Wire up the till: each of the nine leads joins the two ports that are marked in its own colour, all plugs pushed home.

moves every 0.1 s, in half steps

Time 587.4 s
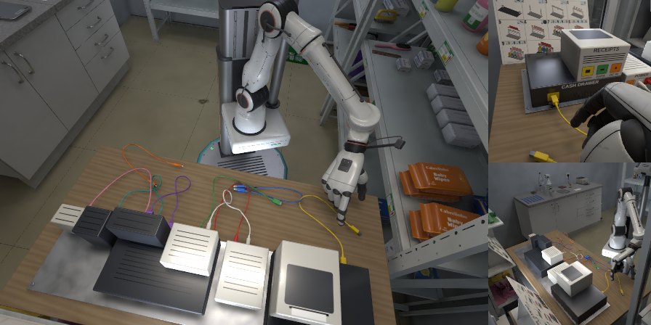C555 R599683331535587465429500429071t522504677i522631678m509562605r486557594l470555585e530588447

R498506501t500513500i500488500
R497506502t500511500i500488500
R497508502t500510500i500488500
R497508499t500509500i500488500
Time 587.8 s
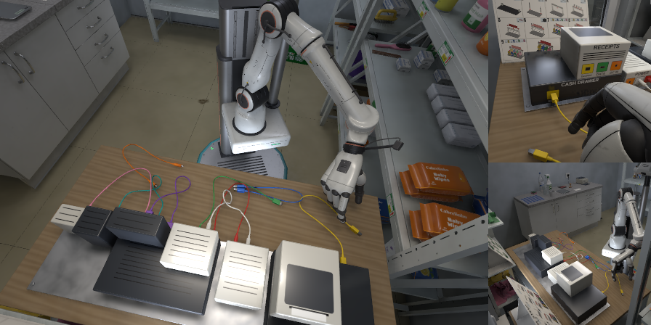C555 R599684331535587465429500429049t522519677i522616678m509562605r486557594l470555585e531588447

R497506499t500509500i500488500
R498506501t500509500i500488500
R498506501t500509500i500488500
R498508501t500510500i500488500
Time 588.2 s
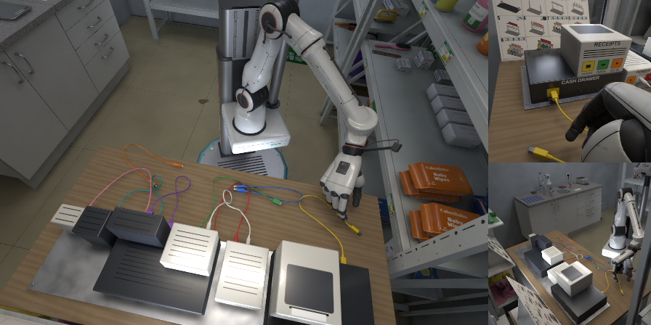C555 R599686331535587465429500429030t521530677i522600678m509562605r486557594l470555585e531588447

R498508501t500511500i500488500
R498506501t500511500i500494500
R498506501t500500499
R498506501t500504499i500493499m500500499r500500499l501500499
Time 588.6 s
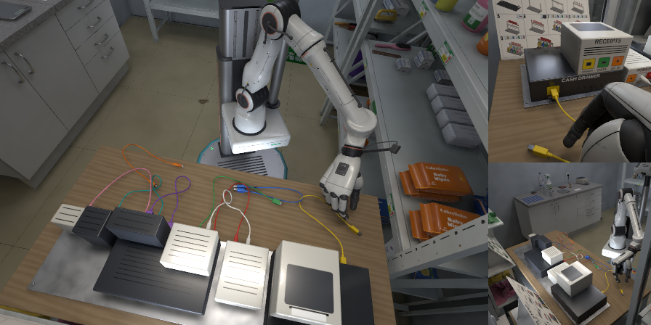C555 R599688331535587465429500429013t522541677i522590678m509562605r486557594l470555585e532589446

R498504501501498502500t500503500i500498500m500500501r499500500l501500500
Rt500504500i500496499m500501500r500500499
R497498499500500500500t500499500i500502500m500500501r500500501
Rt500501500
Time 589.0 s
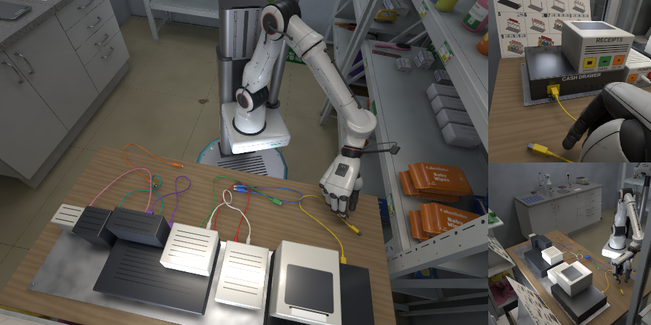C555 R599689331534587466430500429010t522543676i522587678m509562606r486557594l470555585e532589446

hold
hold
R505500489
R515502473
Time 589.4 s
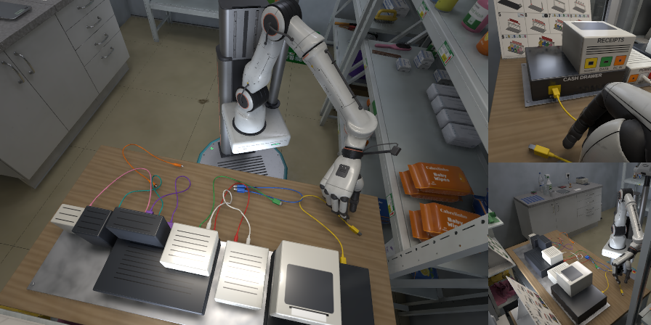C555 R600689329535587466430500429009t522545676i522588678m509562606r486557594l470555585e533589445

R523510458499500498500
R525518452
R520526465
R509534484
